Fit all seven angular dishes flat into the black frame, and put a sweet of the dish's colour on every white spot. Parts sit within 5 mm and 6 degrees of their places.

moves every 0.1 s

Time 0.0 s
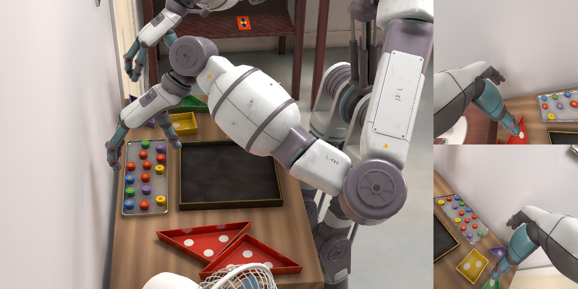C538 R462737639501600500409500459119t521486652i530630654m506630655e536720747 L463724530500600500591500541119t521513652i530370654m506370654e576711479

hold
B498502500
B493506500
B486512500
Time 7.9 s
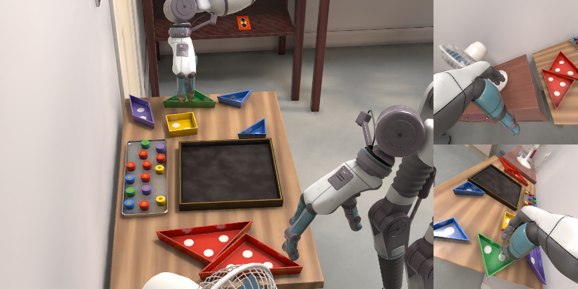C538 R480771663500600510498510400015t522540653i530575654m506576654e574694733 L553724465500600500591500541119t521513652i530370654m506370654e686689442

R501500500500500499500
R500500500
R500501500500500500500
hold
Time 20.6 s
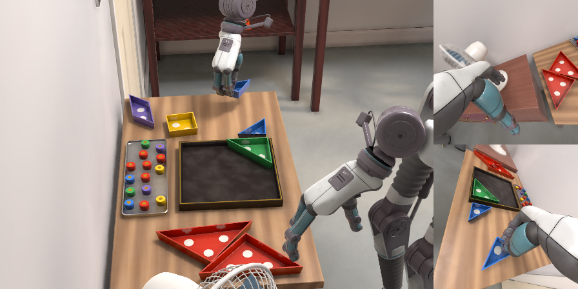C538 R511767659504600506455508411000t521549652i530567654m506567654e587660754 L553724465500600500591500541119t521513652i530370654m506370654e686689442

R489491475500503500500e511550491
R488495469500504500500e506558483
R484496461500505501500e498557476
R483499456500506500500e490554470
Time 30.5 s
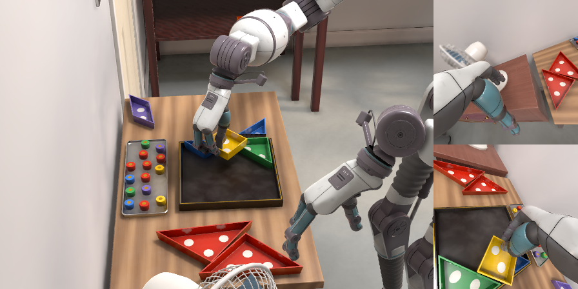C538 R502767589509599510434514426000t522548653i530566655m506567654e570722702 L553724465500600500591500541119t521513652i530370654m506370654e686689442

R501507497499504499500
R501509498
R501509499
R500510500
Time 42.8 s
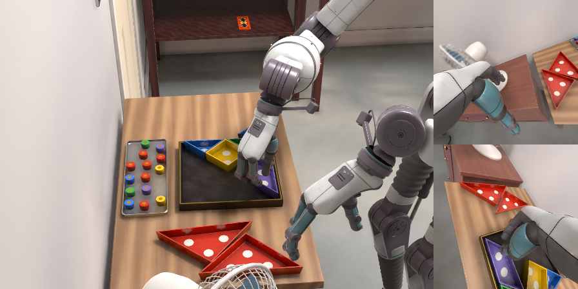C538 R529768561511599512431516429016t521540653i530576654m506576654e574735680 L554724465500600500591500541119t521513652i530370654m506370654e686689442

R473494464502498498500
R467497456503497498500
R462498451503496497500
R462499449503496497500
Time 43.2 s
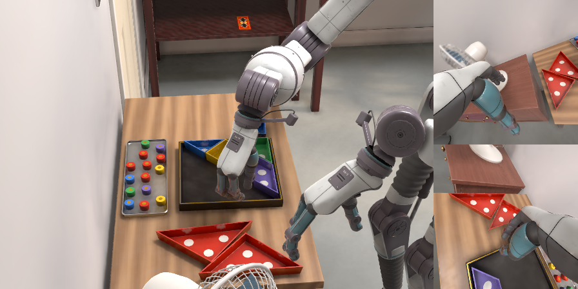C538 R516767544514598516435521427016t521540653i530576654m506576654e563733659 L553724465500600500591500541119t521513652i530370654m506370654e686689442

R461500449503496497500
R462500450503496497500
R462501450503496498500
R463503451502496498500
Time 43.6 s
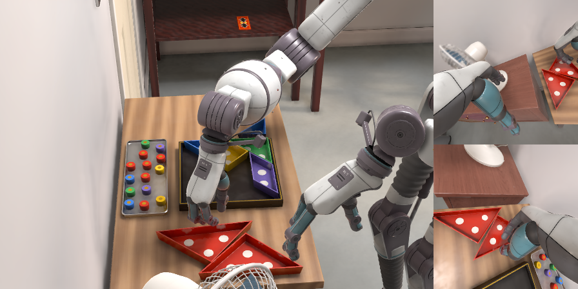C538 R500767523518596523441529425016t521540653i530576654m506576654e552724633 L553724465500600499591500541119t521513652i530370654m506370654e686689442

R467506457502497499500
R473509466501498500500
R483512478
R491513489499499501500
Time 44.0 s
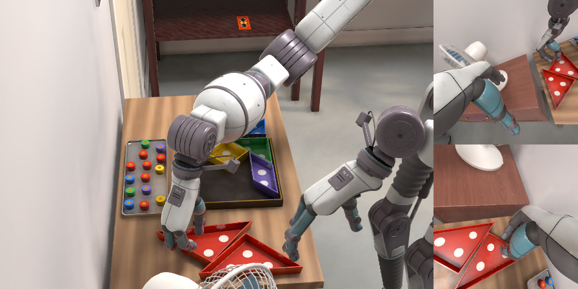C538 R489770508520594526444533424016t521540653i530576654m506576654e548714613 L553724465500600500591500541119t521513652i530370654m506370654e686689442

R496509497
R498503500
hold
hold
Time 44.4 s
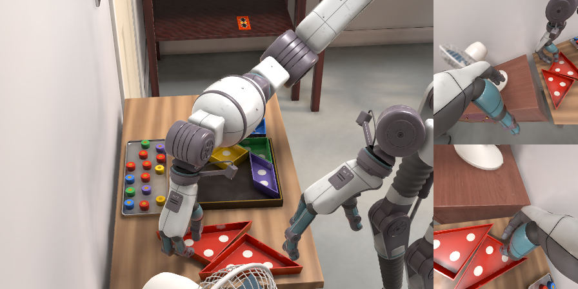C538 R488772507519595525444532423016t521540653i530576654m506576654e548714612 L553724465500600500591500541119t521513652i530370654m506370654e686689442

hold
hold
R499504501
R498508501
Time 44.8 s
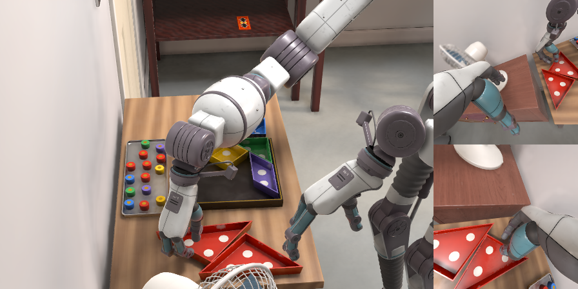C538 R487773508519595525444531423016t521540653i530576654m506576654e548714612 L553724465500600500591500541119t521513652i530370654m506370654e686689442

R499512501500501500500
R499514500
R500514500
R500510500
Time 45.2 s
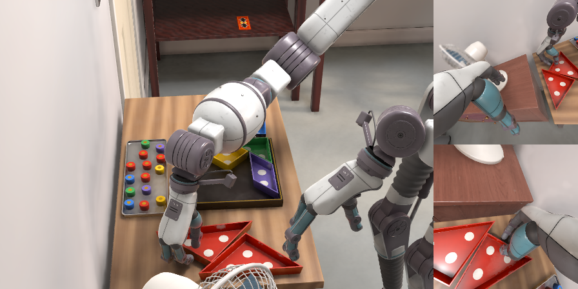C538 R487779508519595525444532424016t521540653i530576654m506576654e550715611 L553724465500600500591500541119t521513652i530370654m506370654e686689442

R501505500
hold
hold
hold
R500501500t500502500i500499500m500498500
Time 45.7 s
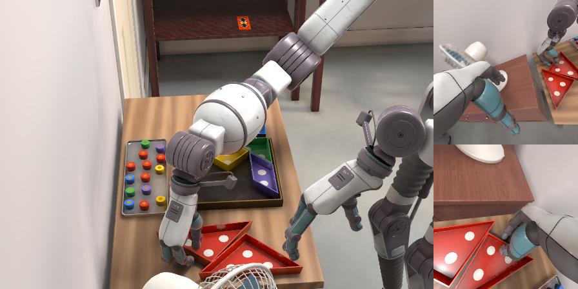C538 R487780508519595525443531424016t521540653i530576654m506576654e550716611 L553724465500600500591500541119t521513652i530370654m506370654e686689442

Rt500506500i500496500m500495500
R500501500i500496500
Rt500505500i500495500m500495500
Rt500505500i500495500m500495500
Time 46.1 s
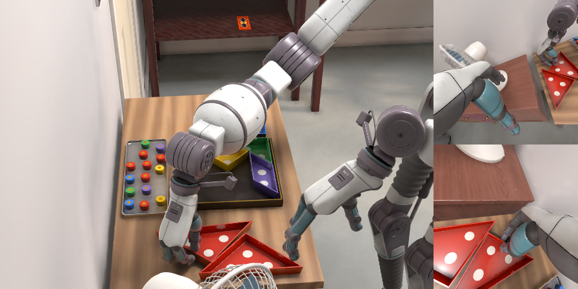C538 R487780508519595525444531424004t521546653i530571655m506570655e550716611 L553724465500600500591500541119t521513652i530370654m506370654e686689442

Rt500505500i500495500m500495500
Rt500499500i500495500m500495500
Rt501505498i500498499m500498499
Rt502515495i499493497m500496498
R500499500t503525491i499489495m501494496
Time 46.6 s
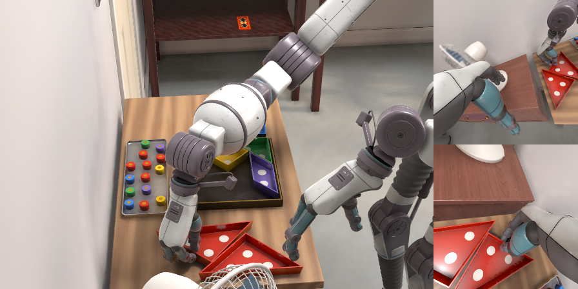C538 R487780508519595525444531424000t521547653i530567654m506567655e550716611 L553724465500600500591500541119t521513652i530370654m506370654e686689442

R500494500t503526490i499486494m501493496
R500486500m501492496
R500476502500498500500i500485494e492494506
R501469507500495499500e489493511
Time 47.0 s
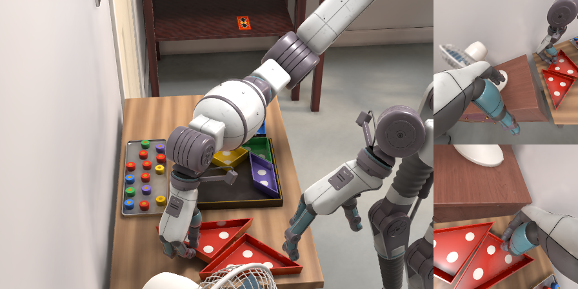C538 R487775508518595525444531423000t521549653i530567654m506567654e549715613 L553724465500600500591500541119t521513652i530370654m506370654e686689442

R503471520500489499500
R507478533500482499500
R509487542501476499500
R510493543501472499500
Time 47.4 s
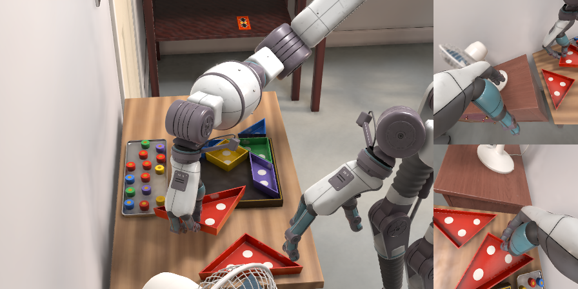C538 R490765520512595528464531412000t522549653i531567654m507568654e545716626 L553724465500600500591500541119t521513652i530370654m506370654e686689442

R510497541501469499500
R509499539501468499500
R509499538501469498500
R509500538501469498500
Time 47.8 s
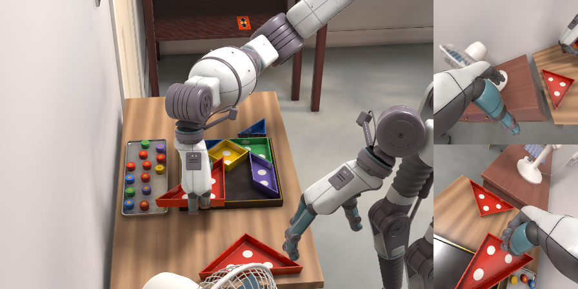C538 R493764537497595531506531405000t522549653i531567654m507568654e543716641 L553724465500600500591500541119t521513652i530370654m506370654e686689442

R509500539501469498500
R509500540501469499500
R509501542501469499500
R509502544501470499500
